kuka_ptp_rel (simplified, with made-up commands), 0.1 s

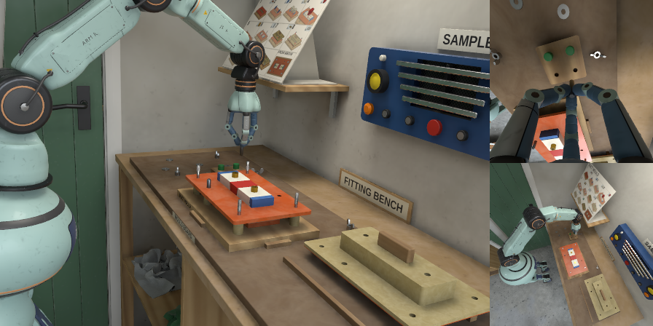R joints -14 38 76 -2 59 60, 567 146 132, 0 0 -100, 71 -70 0, 5, tips 0 -10 146, 9 5 146, -9 6 146. Torso joints 291. Base. Camera -24 -1075 475, 43 86 -29, 90 -43 6

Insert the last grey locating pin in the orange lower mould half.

PTP_REL {A1 0.00, A2 -0.21, A3 0.06, A4 -0.01, A5 0.08, A6 0.00}
GRIP(0.0)
